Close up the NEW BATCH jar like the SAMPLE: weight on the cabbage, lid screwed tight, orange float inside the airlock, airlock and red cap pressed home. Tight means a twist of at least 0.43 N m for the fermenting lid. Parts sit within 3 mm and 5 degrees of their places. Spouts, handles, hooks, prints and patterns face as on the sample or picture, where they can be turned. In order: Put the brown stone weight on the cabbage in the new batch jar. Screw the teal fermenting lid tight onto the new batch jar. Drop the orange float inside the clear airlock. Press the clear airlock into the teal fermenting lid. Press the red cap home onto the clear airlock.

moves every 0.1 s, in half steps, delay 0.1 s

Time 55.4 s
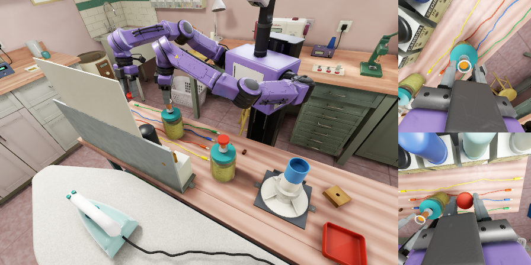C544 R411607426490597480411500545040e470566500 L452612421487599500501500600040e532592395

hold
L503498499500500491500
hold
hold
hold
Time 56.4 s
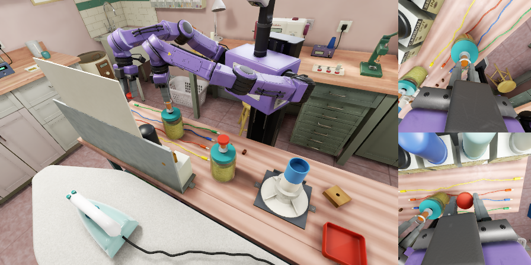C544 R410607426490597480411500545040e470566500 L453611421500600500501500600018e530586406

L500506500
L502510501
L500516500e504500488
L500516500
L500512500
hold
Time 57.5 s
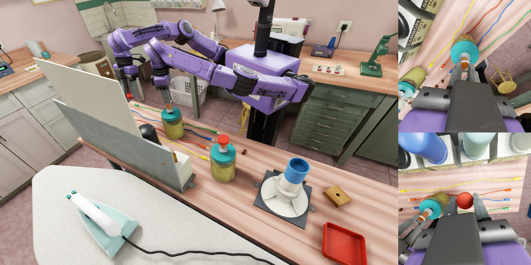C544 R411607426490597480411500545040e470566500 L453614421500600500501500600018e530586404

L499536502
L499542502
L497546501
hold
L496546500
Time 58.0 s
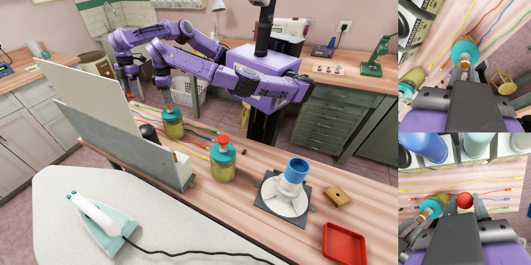C544 R411606427489597480411500545040e470566500 L453614421498600500501500600018e531587402

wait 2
L496540500
L496532500
R501504494 L498510499
R514504494 L506486497
R549502489 L532464487
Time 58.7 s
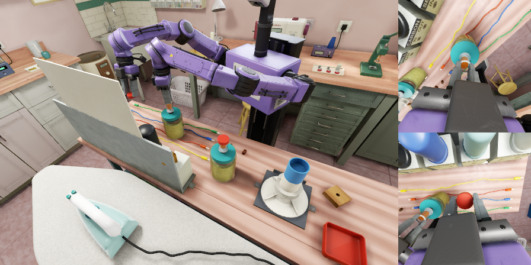C544 R411607426490597480411500545040e470566500 L453614421498600500501500600018e531587403

R586500486e524456540 L565444475e539468430
R622496483 L600446464e563468388
R642498479 L625464455e582476369
R644502479 L637484450e597484366
R637506479 L641496447501500498540e605490377
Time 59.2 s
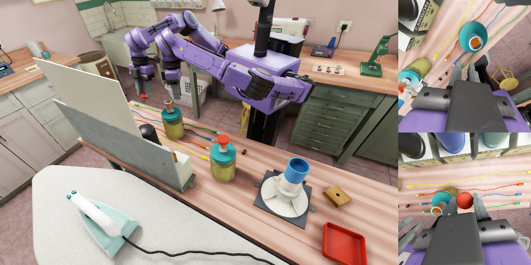C544 R431607423489597479411499545040e476558507 L468606415499600500501500600018e539582388

R619508483 L636500452e607494396
R597508487 L627500456e601496415
R565508491 L595500469e577498443
R537506494 L560500480
L528500490
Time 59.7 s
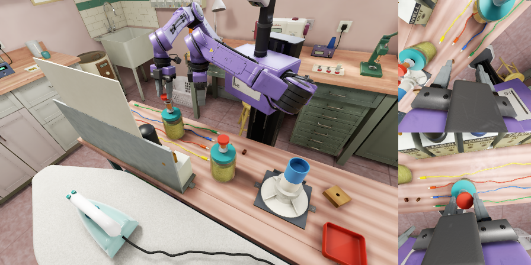C544 R451608420489597480411499545040e484551511 L493606406499600500501500600058e560581367

L509500496499500497500
L503500499
hold
hold
hold
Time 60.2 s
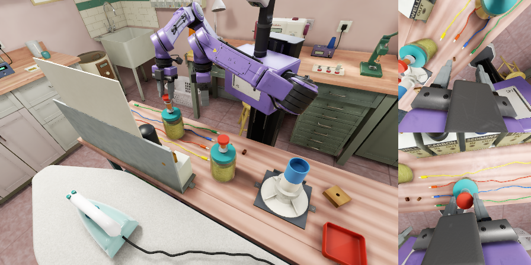C544 R452608420490597480411500545040e485550511 L495606405500600500501500600058e563580366

R500500500501500498500
hold
hold
hold
R502504501
R502508501
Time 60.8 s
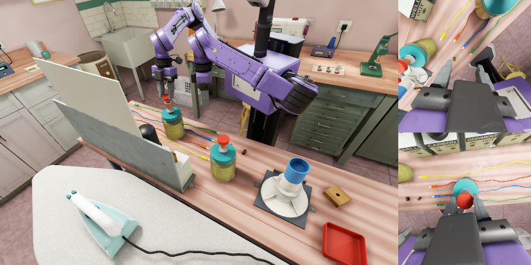C544 R452608420490598480411500545040e484551511 L495606405500600500501500600058e563580366

R502518501
R502526501
R502534501
R500536500499500502500
R500538500
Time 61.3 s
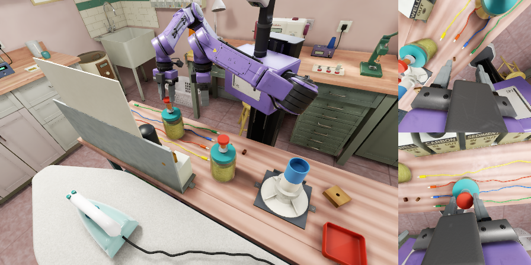C544 R453612420490597480411500545040e484551511 L495606405500600500501500600058e563580366

R499546497
R497546496
R497546494
hold
hold
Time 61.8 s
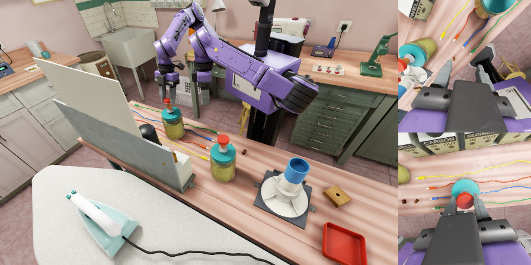C544 R453615421488597478411500546040e484551511 L496606406500600500501500600058e563580366

hold
hold
R497524496
R498514499
R498506499
R498500499
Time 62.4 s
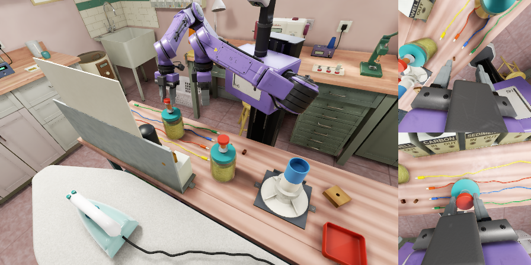C544 R453615420489597479411500545039e484551511 L495606406500600500501500600058e563580366

R498498499
hold
hold
hold
hold
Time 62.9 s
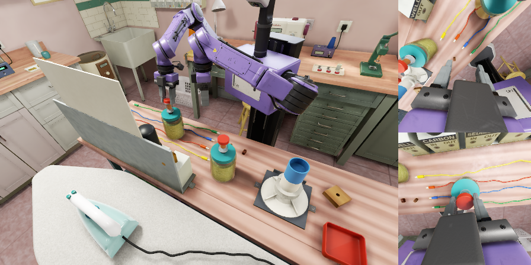C544 R453615420490597480410500545039e484551511 L495606405500600500501500600058e563580366

R500498500500500500510
R500498500500500500507
hold
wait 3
R500496500500500500507
R500490500
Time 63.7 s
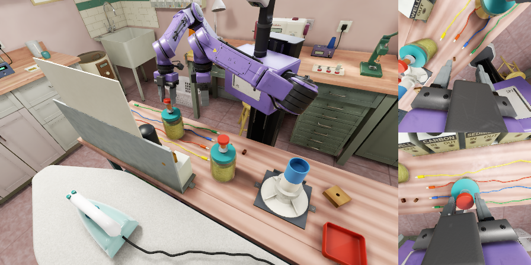C544 R453615420490597480411500545046e484551511 L495606405500600500501500600058e563580366

R504468502
R509446505
R520420513
R530406520e523480525
R542412531
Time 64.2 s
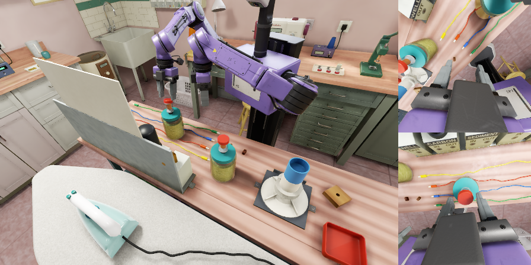C544 R454608421490597480411500545053e486549512 L495606405500600500501500600058e563580366

R549430537
R544458532
R533480524e508496529
hold
hold
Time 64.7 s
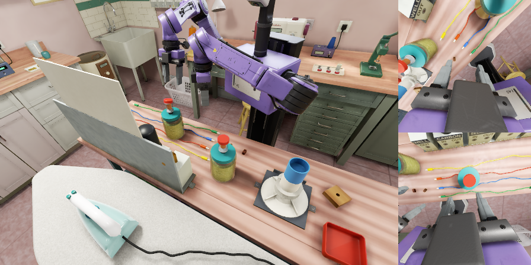C544 R462595427490597480411500545053e490546520 L495606405500600500501500600058e563580366

hold
hold
hold
R496508495498498499505
R487522491497498501500
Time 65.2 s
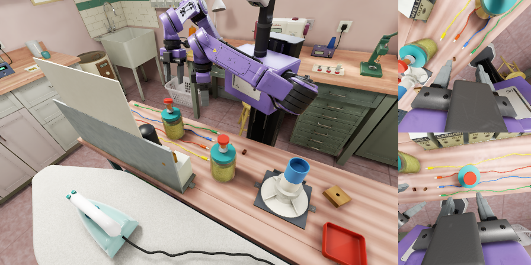C544 R463595428490597480410500545055e490546520 L495606405500600500501500600058e563580366

R469550482494494503500
R453572473491492504500
R450582470491492504500
R458578473492494503500
R473564479
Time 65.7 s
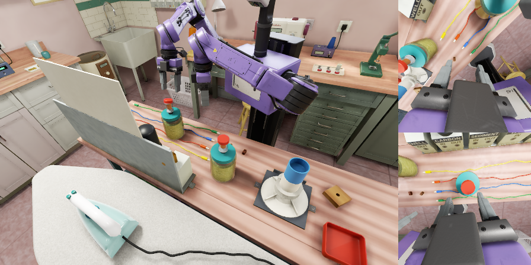C544 R456606423489596475409500541058e484550517 L495606405500600500501500600058e563580366

R487546486
R496530491
R498518495
hold
hold
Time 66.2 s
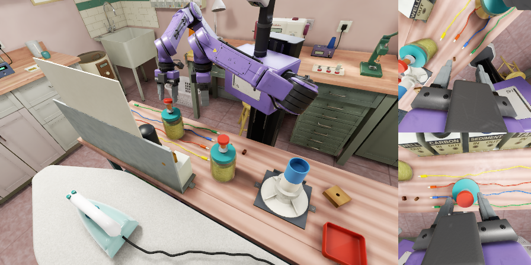C544 R453614421489596473408501540058e482551516 L495606405500600500501500600058e563580366

hold
R500500500500500500473
hold
hold
hold
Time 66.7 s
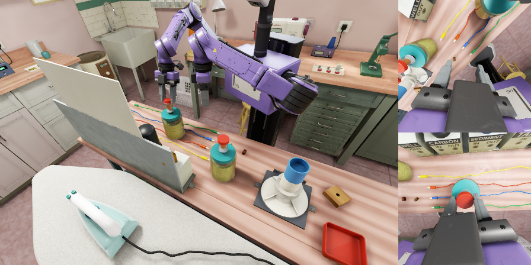C544 R453614421489596473408501540040e482551515 L495606405500600500501500600058e563580366

hold
R502498501
R502496501
R501494503
R501494503
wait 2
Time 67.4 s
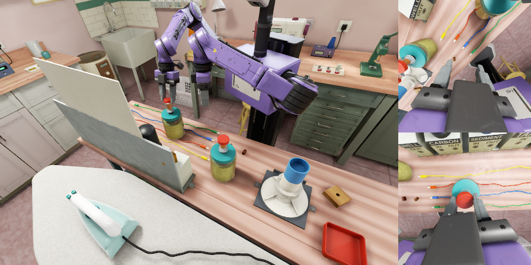C544 R453614421489596473408501540039e482551516 L495606405500600500501500600058e563580366

hold
R500496500502500501500
R502494501504500500500
R502492501513500496500e494506477
R500494500523500490500e493512453
R496496498533500484500
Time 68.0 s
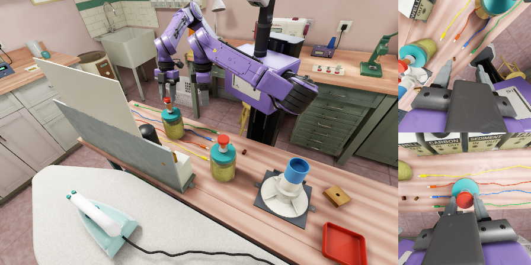C544 R453613421489596476408500540039e482551515 L495606405500600500501500600058e563580366

R497498496538500484500
R500500496532500485500
R502500496523498490500
hold
hold
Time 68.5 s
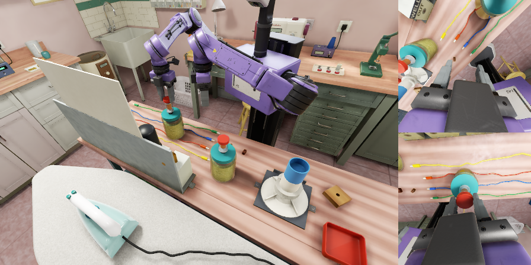C544 R453612420500600499408500540039e482555500 L495606405500600500501500600058e563580366

hold
hold
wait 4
R500502500
R498506499
R498512499
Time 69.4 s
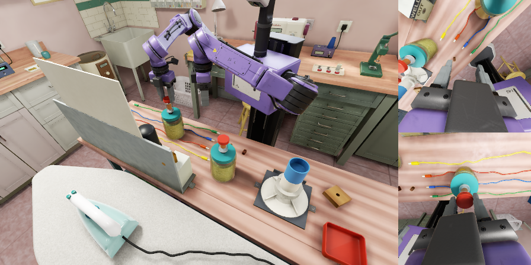C544 R453612421500600500408500539039e482555500 L495606405500600500501500600058e563580366

R500516500
R500518500
R500518500
R500518500502500501500
R500518500
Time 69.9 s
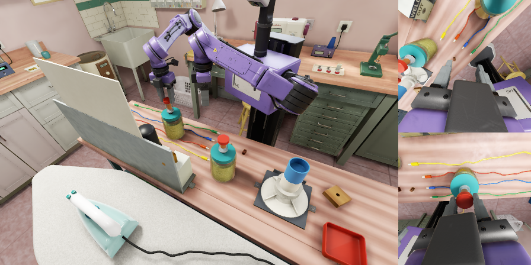C544 R453613420500600499408501540040e481556500 L495606406500600500501500600058e563580366

hold
hold
R500512500
R500496500
R502488501
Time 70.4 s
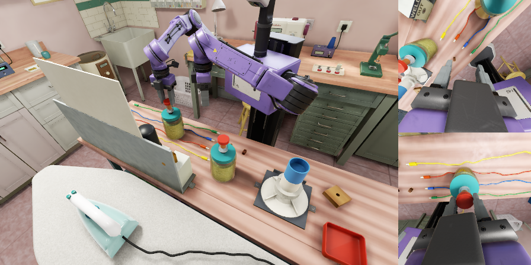C544 R453615420500600500408500539039e481556499 L495606405500600500501500600058e563580366

R502484501
hold
R500496500
R500504500
R500510500
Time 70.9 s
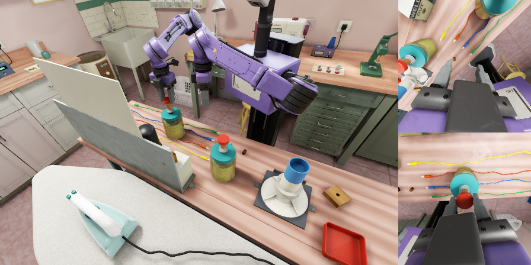C544 R453613420500600500408500539039e482555499 L495606405500600500501500600058e563580366

R500512500
R500512500
R500510500
hold
hold
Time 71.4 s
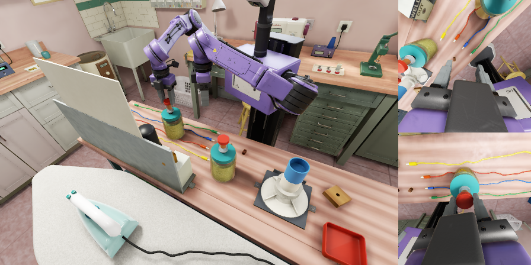C544 R453615420500600500408500539039e482556499 L495606405500600500501500600058e563580366

hold
R500508500
R500514500
R500522500
R500532500
R500538500
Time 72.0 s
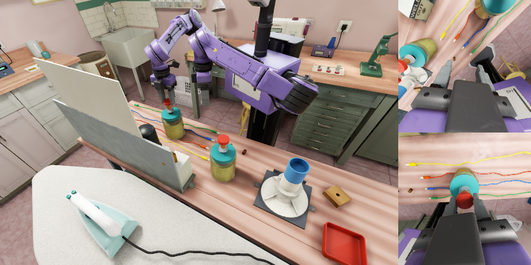C544 R453616420499600499408499539040e482556499 L495606406500600500501500600058e563580366

R500542500
hold
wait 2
R498522499
R498514499
R498508499
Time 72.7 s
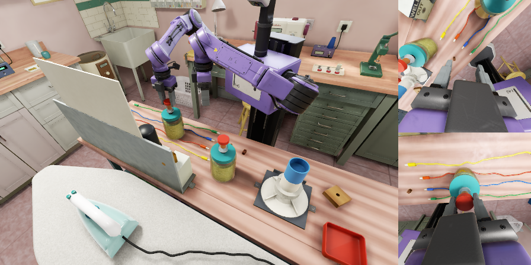C544 R453617421499600499408499539039e481556500 L496606406500600500501500600058e563580366

R498502499501500498510
R500502500501500498508
R500494500
R502482501
R502470501
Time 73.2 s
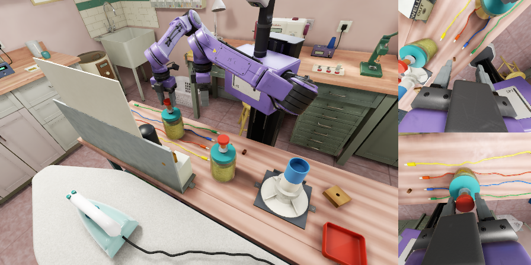C544 R453618420500600500408500539047e481556499 L495606405500600500501500600058e563580366

R501462498
R498460499e504498497
R500472500e501500498
Re498500499
hold
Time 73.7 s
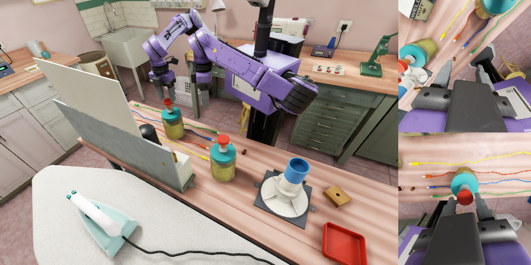C544 R453611420500600500408500539047e482555499 L495606405500600500501500600058e563580366

hold
R500500500500500500471
hold
hold
hold
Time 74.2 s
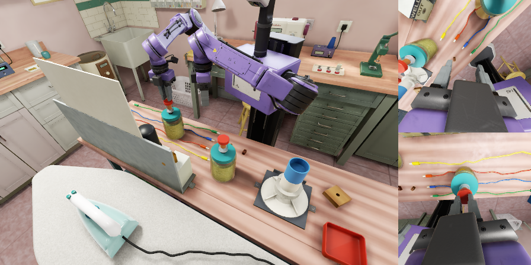C544 R453611420500600500408500539018e482555499 L495606405500600500501500600058e563580366

hold
R500504500
R501510498
R500518500
R500526500
R500530500
R500534500
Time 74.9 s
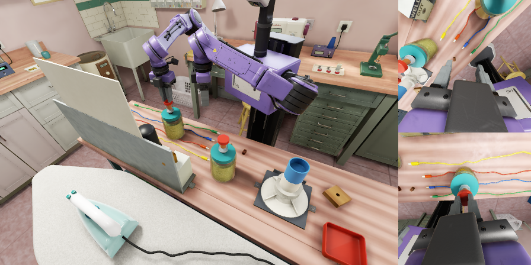C544 R453613420500600500408500539018e482555499 L495606405500600500501500600058e563580366

R500540500
R500544500
R500546500504500497500
hold
hold
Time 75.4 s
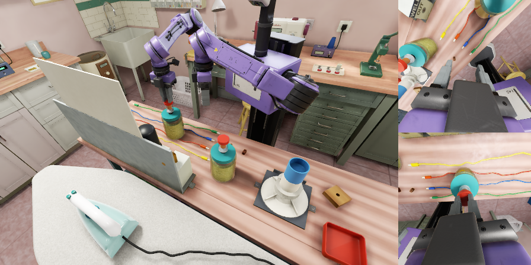C544 R453613420499600498408499540018e482555500 L496606406500600500501500600058e563580366

R500540500
R500532500
R499514502
R495492504
R485470519
R471450539501500498540
